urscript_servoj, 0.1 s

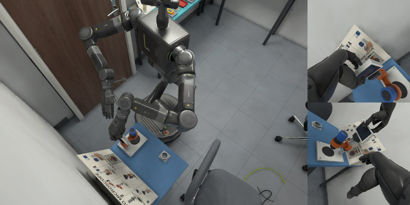R joints 77 28 -97 109 -148 37 -137, 450 66 987, 29 19 -94, 45 84 31, 96, tips 15 -12 123, 21 106 124, 4 106 125, -13 107 122, -28 104 102. L joints 71 50 -64 111 45 -95 54, 504 268 1080, -2 20 -98, -99 -13 0, 34, tips 15 -22 124, 23 -70 125, 7 -71 125, -10 -41 62, -22 -40 56. Torso joints 382. Base. Camera 590 708 2126, -29 -40 -87, -78 62 -2
servoj([1.3415, 0.4929, -1.6967, 1.8981, -2.5856, 0.6501, -2.3911]) # right
rq_move(0) # right
set_thumb([0.015, -0.012, 0.123]) # right
set_index([0.021, 0.106, 0.124]) # right
set_middle([0.004, 0.106, 0.125]) # right
set_ring([-0.013, 0.107, 0.122]) # right
set_little([-0.028, 0.104, 0.102]) # right
servoj([1.2464, 0.8773, -1.1167, 1.9340, 0.7794, -1.6560, 0.9351]) # left
rq_move(165) # left
set_thumb([0.015, -0.022, 0.124]) # left
set_index([0.023, -0.070, 0.125]) # left
set_middle([0.007, -0.071, 0.125]) # left
set_ring([-0.010, -0.041, 0.062]) # left
set_little([-0.022, -0.040, 0.056]) # left
set_torso([0.382])
set_base([0.000, 0.000, 0.0000])

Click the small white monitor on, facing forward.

servoj([1.2525, 0.8732, -1.1141, 1.9342, 0.7837, -1.6649, 0.9346]) # left
rq_move(163) # left
set_index([0.023, -0.071, 0.125]) # left
set_ring([-0.010, -0.041, 0.064]) # left
set_little([-0.021, -0.039, 0.057]) # left
set_base([0.000, 0.000, 0.0001])
